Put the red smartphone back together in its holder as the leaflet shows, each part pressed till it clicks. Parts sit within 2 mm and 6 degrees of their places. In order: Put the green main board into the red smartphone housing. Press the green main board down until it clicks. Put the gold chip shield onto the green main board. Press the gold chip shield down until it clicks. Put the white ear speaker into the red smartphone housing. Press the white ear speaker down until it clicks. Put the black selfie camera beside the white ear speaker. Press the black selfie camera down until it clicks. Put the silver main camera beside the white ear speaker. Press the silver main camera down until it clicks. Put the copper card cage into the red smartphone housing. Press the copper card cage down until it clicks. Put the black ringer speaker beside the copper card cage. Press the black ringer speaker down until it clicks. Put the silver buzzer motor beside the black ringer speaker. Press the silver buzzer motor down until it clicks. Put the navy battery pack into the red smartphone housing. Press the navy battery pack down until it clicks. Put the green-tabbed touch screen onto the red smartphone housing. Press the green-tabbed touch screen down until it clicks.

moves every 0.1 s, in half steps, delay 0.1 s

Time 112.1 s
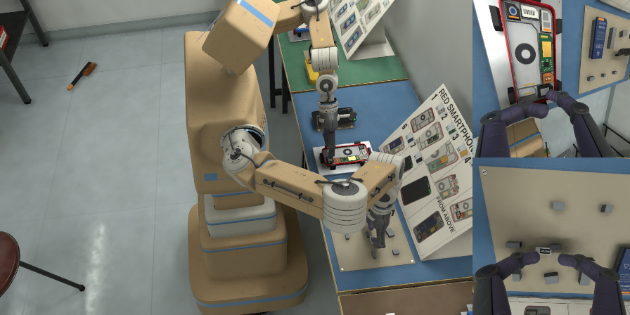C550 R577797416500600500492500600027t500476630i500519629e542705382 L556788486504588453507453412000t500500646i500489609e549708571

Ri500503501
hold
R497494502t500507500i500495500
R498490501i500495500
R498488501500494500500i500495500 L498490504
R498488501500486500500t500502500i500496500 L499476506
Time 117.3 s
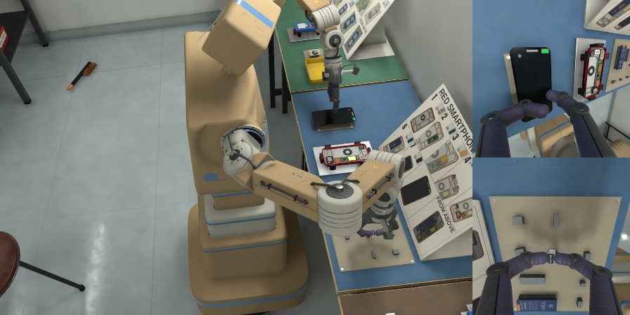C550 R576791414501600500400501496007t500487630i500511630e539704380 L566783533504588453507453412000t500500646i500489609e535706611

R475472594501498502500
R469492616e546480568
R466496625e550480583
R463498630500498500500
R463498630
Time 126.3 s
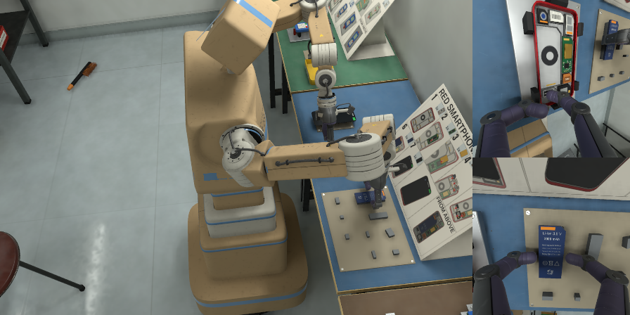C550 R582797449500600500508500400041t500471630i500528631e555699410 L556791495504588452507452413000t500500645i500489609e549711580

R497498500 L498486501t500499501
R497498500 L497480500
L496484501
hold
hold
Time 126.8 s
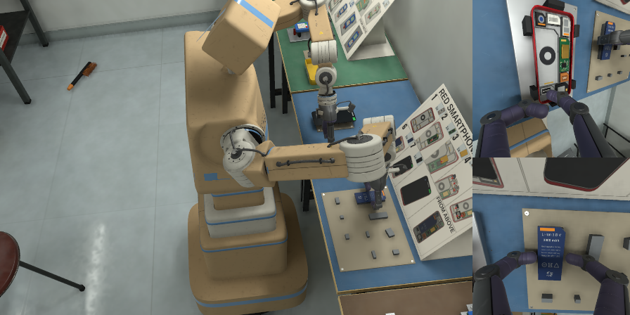C550 R582798449500600500508500400041t500471630i500528631e555700410 L556788495504588453507453412000t500500647i500489609e549708579

hold
Rt500505500i500494499
hold
Rt500504500i500495500
Rt500498500i500499500
Rt500500499i500496498
Rt500502498i500495497
R498494501t500504499i500494498 L500488503
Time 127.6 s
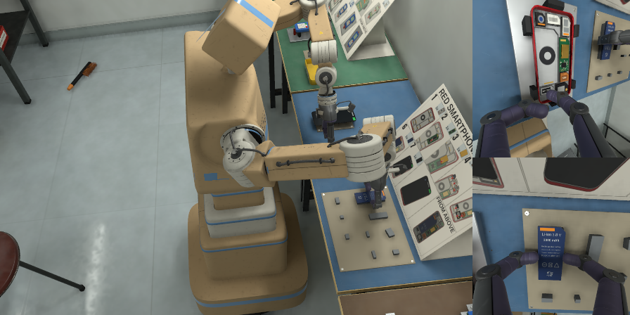C550 R582798449500600500508500400033t500474630i500524630e555700410 L556788495504588453507453412000t500500647i500489609e549708579

R497490502 L499474506
R497480502 L504470525
R497468502t500504498i500494498 L510476557
R492454523t500505498i500493498 L517484590t500500499
R483444558i500492497 L523492608
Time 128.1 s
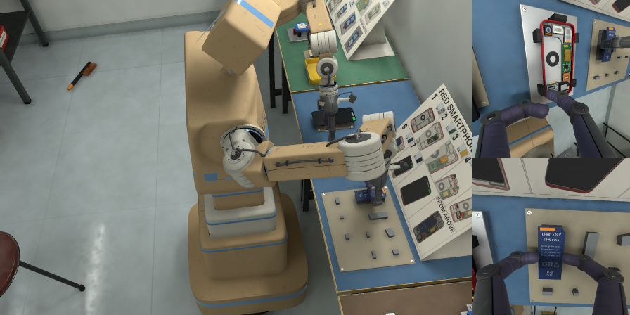C550 R582794449500600500508500400032t500475630i500523630e555698409 L559783502505588453507453412000t500500647i500489609e547706585

R474450589 L525498616e461500594
R466470615t500506498i500491497 L526500618
R463490628 L523498600
R463498630 L514498569
R466504621 L507498540
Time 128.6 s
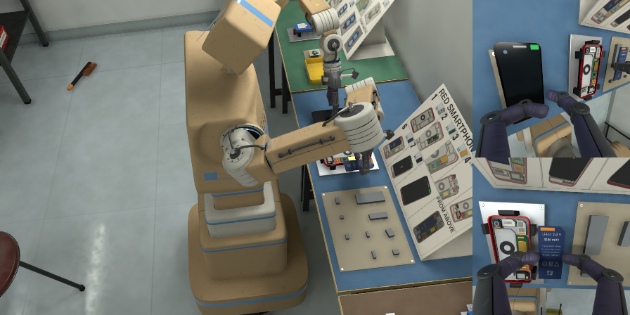C550 R575786475500600499508499400031t500475630i500523631e556693426 L565783530504588453507452412000t500500646i500489609e537706608

R470510600 L502498516
R479516566
R489520528
R496518505
hold
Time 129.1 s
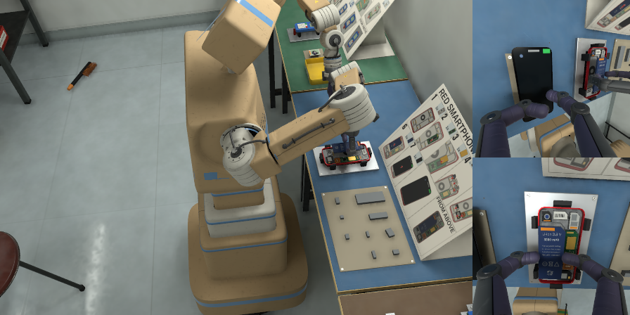C550 R570790494500600499508499400031t500475630i500523631e556697446 L566783533504588453507453412000t500500646i500489609e535706612

R499500498
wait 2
R498498497
L498498497
L498498494
hold
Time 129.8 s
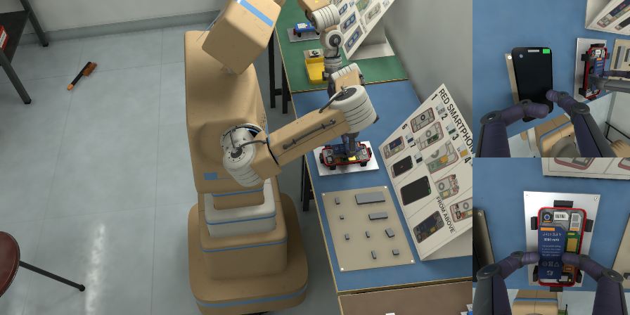C550 R570791494500600500508500400031t500475630i500523631e556698446 L566783533504588453507453412000t500500646i500489609e535706612

hold
hold
R498504497
R498508494
R498510494
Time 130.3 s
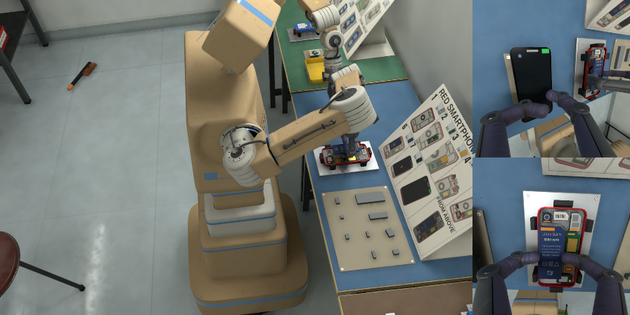C550 R570792493500600500508500400031t500475630i500523631e556698446 L566783533504588453507453412000t500500646i500489609e535706611

R499508496
R499506498
hold
R496500498
hold
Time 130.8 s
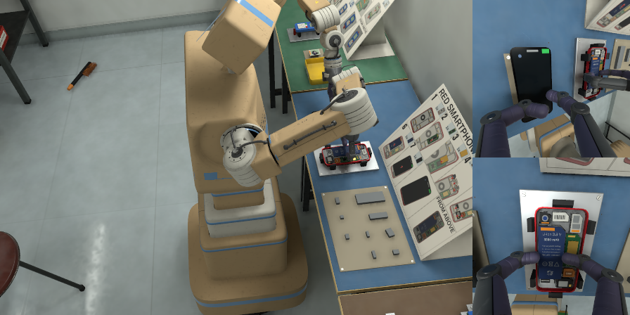C550 R571794493500600500508500400031t500475630i500523631e557700446 L566783533504588453507453412000t500500646i500489609e535706611

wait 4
R499498496
hold
R499498496
hold
hold
R497496500
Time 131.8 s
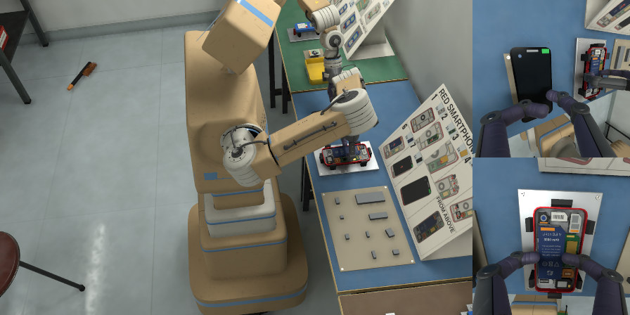C550 R571794493500600500508500400031t500475630i500523631e557700445 L566783533504588453507453412000t500500646i500489609e535706611

hold
R498498501
R497498500
hold
hold
Rt500504498i500493497
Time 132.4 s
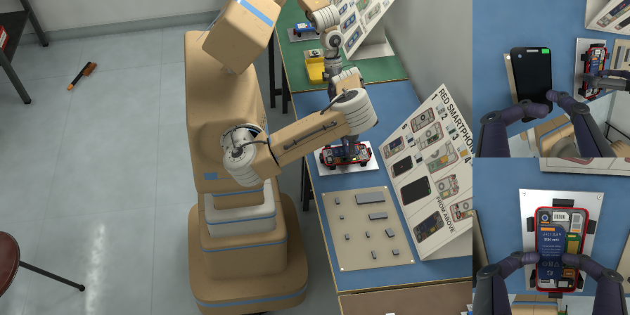C550 R570794493500600500508500400031t500475630i500523631e557700445 L566783533504588453507453412000t500500646i500489609e535706611

R499498498t500501499i500497499
Rt500499500i500501500
Rt500497500i500504500
Rt500494501i500506500
Rt500495500i500507500
Rt500496501
Rt500498500
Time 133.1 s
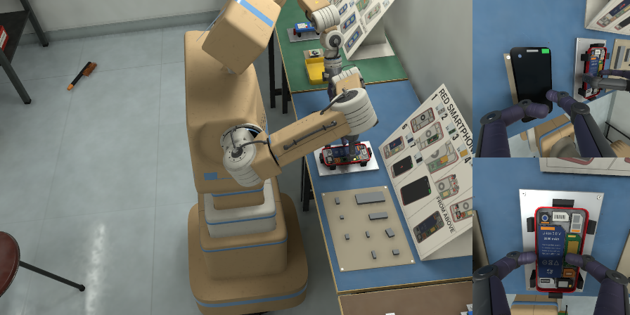C550 R570794493500600500508500400043t500470631i500529631e557700446 L566783533504588453507453412000t500500646i500489609e535706611

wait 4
R498494497
R498480497
R498466497
R499460486
R500464467e494472475 L498496497
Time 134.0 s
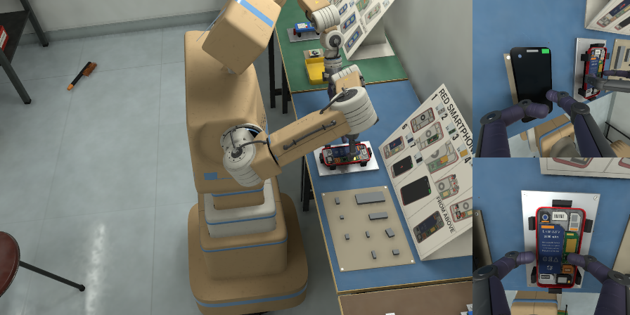C550 R570791493500600500508500400046t500468631i500531631e556698445 L566783533504588453507453412000t500500646i500489609e535706611

R502476433 L500496483
R504490402 L503496460
R506498381 L506498425
R506498375 L509498398
R506498378 L510498387
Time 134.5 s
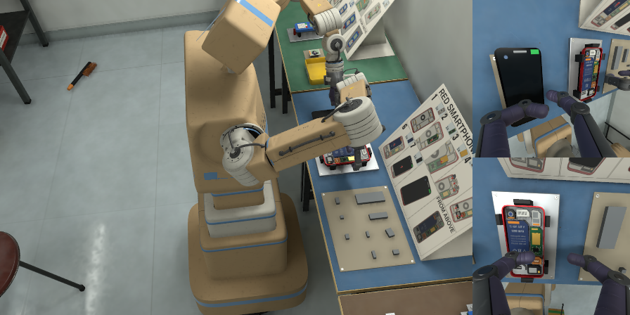C550 R572786475500600500508500400046t500468631i500531631e556693427 L567783525504588453507453412000t500500646i500489609e539706605

R504498382 L511496384e538496394
R502498403 L510502393
R503498430 L507510410
R501500464 L504516445
R499502488 L502518479
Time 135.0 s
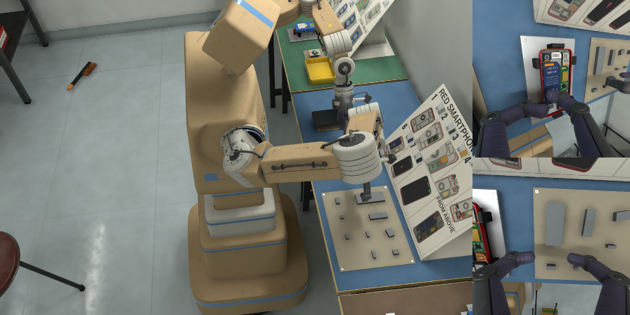C550 R573786448500600501508501400046t500468631i500531631e550693404 L569784497503588454507453412000t500500646i500489609e548706580

L500512497
L498504501
hold
hold
hold
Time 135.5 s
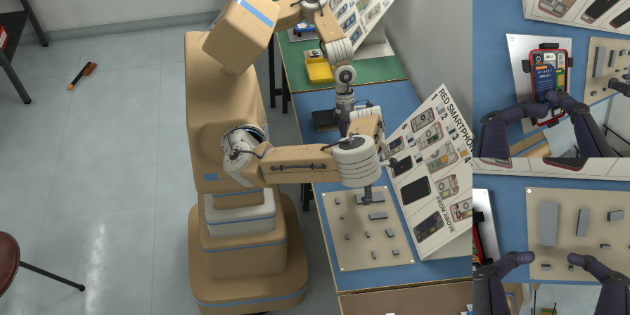C550 R573787446500600500508500400046t500468631i500531631e550694403 L570787494504588453507453412000t500500646i500489609e549709577

hold
L498496504
R496496505 L498496507
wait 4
Rt500497503i500503503
Rt500487511i500515512
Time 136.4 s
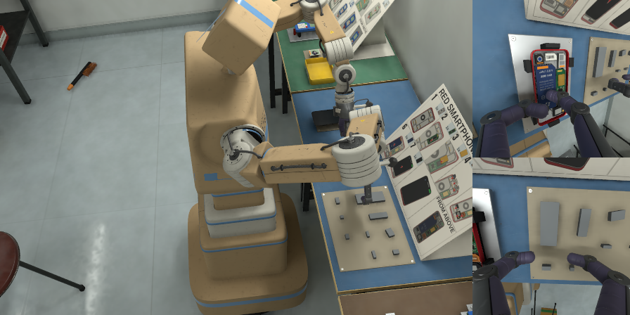C550 R573787447500600500508500400046t500468631i500531631e550694403 L570787495504588453507453412000t500500646i500489609e549708578

Rt500473516i500531516
Rt500465511i500532511
Rt500473504i500525503
Rt500485499i500514499
hold
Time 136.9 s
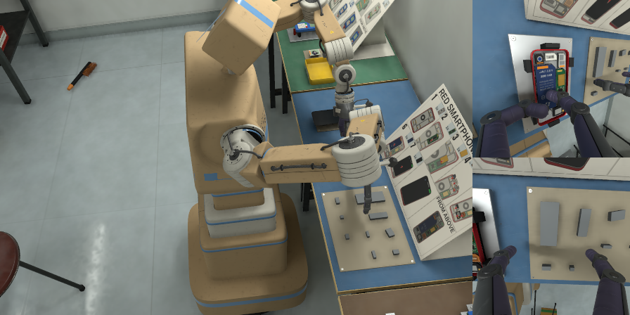C550 R573787447500600500508500400120t500431647i500568647e550694403 L570787495504588453507453412000t500500646i500489609e549708578

Ri500502500
Rt500502500i500495500 L498498501
Rt500514500i500487500 L498506501
Rt500513500i500488500 L498516501
Rt500510500i500489500 L498520501
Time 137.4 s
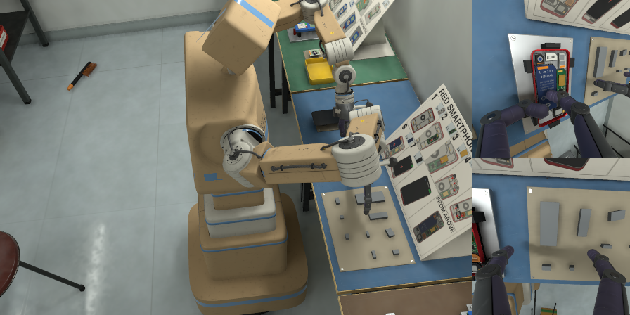C550 R573787447500600500508500400113t500435647i500565647e550694403 L570788495504588453507453412000t500500646i500489609e549709577

Rt500506500i500488500 L498516501
Rt500505500i500488500 L498514501
Rt500505500i500495500 L497518502
Rt500506500i500496500 L498518504t500501501
Rt500499500 Lt500500502
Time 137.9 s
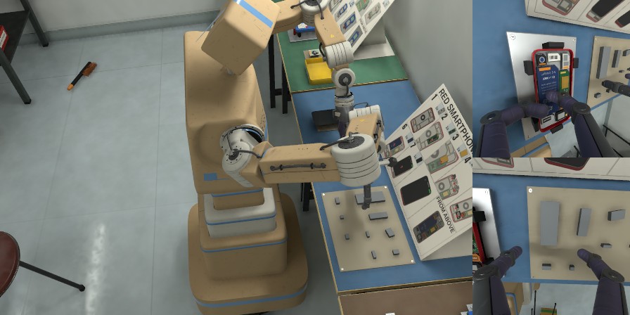C550 R573787447500600500508500400089t500446646i500551647e550694403 L570791494505588452507452413000t500500645i500489609e550711577

Rt500500501i500491500 L498506504
Rt500503500i500499500 L497494502
Rt500503499 L498476501
R498496501t500504499 L497456500
L496460501
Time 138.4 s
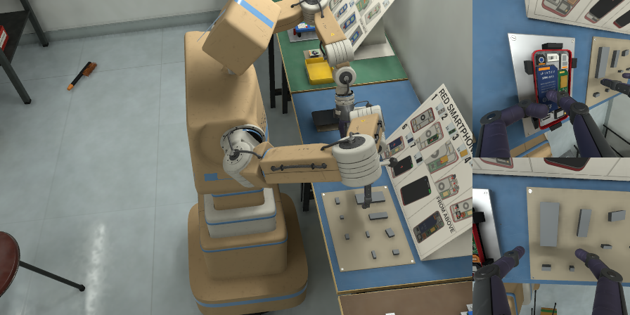C550 R573787447500600500508500400082t500449646i500547647e550694403 L570788495504588453507453412000t500500647i500489609e549710577

L496480501
L498494501
hold
hold
B500506500
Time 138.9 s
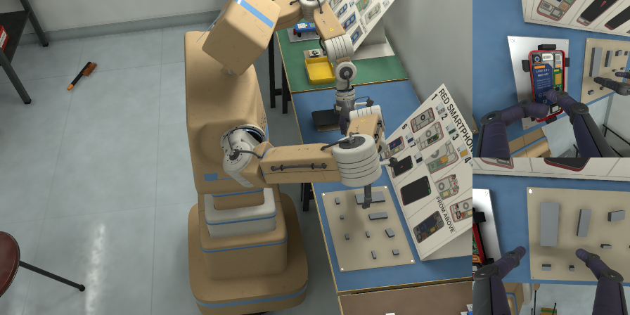C550 R573787447500600500508500400081t500451646i500548647e550694403 L570785495504588453507453412000t500500647i500489609e549707578

B500519500
B500534500
B500546500
B500555500
B500561500
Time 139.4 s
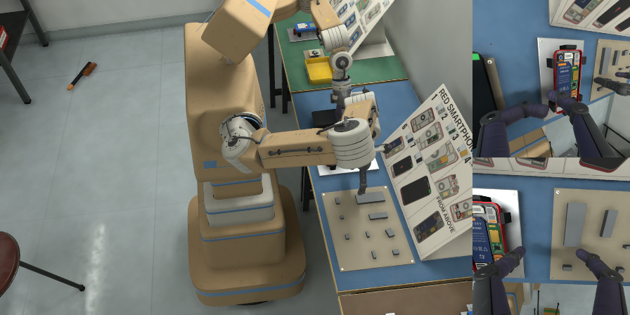C550 R572787462500600500508500400081t500451646i500548647e550693416 L569785510504588453507453412000t500500647i500489609e547707590

B500559500
B500553501
B500545501
B500529500
hold
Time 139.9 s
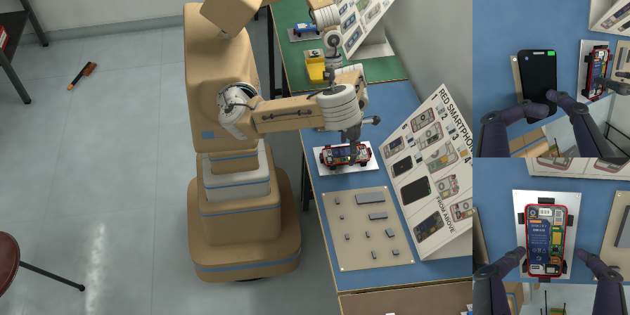C550 R570787489500600500508500400081t500451646i500548647e547694443 L567784537504588453507453412000t500500647i500489609e545707617

hold
hold
hold
hold
hold
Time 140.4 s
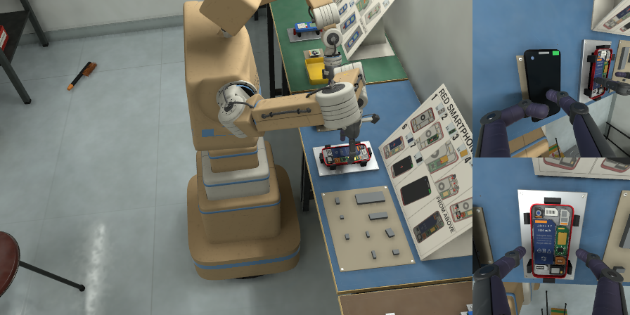C550 R569787490500600500508500400081t500451646i500548647e547694446 L567785538504588453507453412000t500500647i500489609e545707621

hold
hold
R496498515 L496482518
R495496536 L493464540
R492496573 L490440580
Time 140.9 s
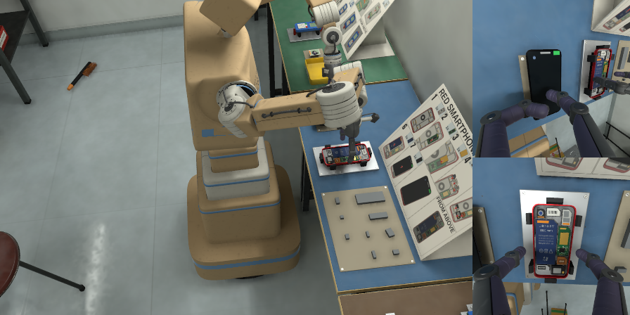C550 R569787492500600500508500400081t500451646i500548647e547694447 L566783540504588453507453412000t500500647i500489609e545706622

R490496603 L485432614
R487498622 L485450636
R486498625 L483478638
R486498625 L483494638
R488498617 L483498630e434504592
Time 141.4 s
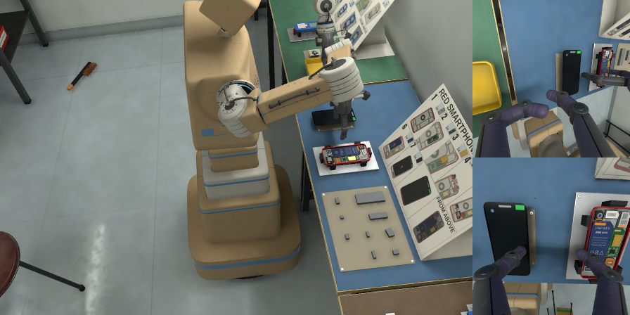C550 R567787519500600499508499400081t500451646i500548647e552694469 L564772569505588453507452412000t500500647i500489609e534701647

R490502587 L486498598
R493504550 L490498557
R497504520 L495498524
hold
R499498498502498499500
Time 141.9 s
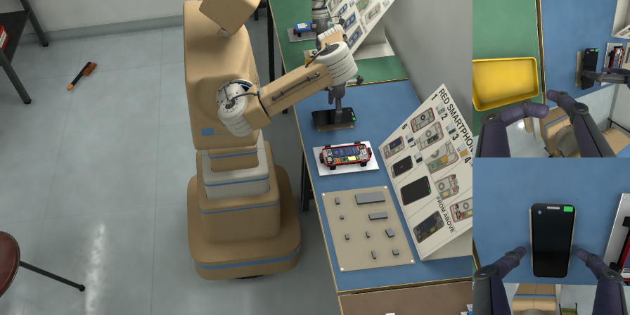C550 R566788535500600499508499400081t500451646i500548647e552697487 L562772587504588453507452412000t500500647i500489609e523702662

L499498498
hold
R499506496
R499516496
R499520496
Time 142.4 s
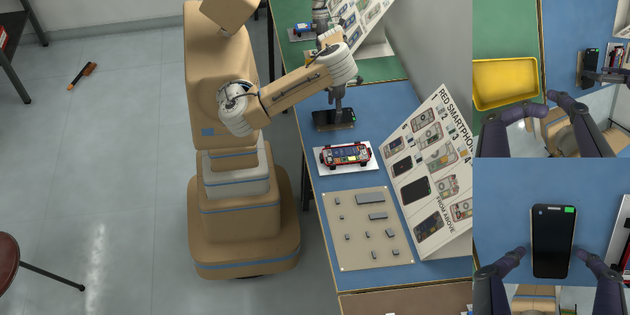C550 R566789535500600500509500400081t500451646i500548647e552697487 L562772588504588453507453412000t500500647i500489609e523701662

R499518498
R498514497
R499508498
R499502498
hold
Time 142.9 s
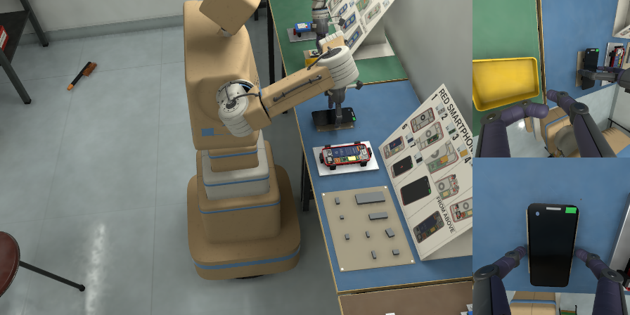C550 R566793535500600500508500400081t500451646i500548647e553700487 L562772588504588453507453412000t500500647i500489609e523701662

hold
hold
hold
R498498497
R496498495
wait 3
Rt500504500i500495500
hold
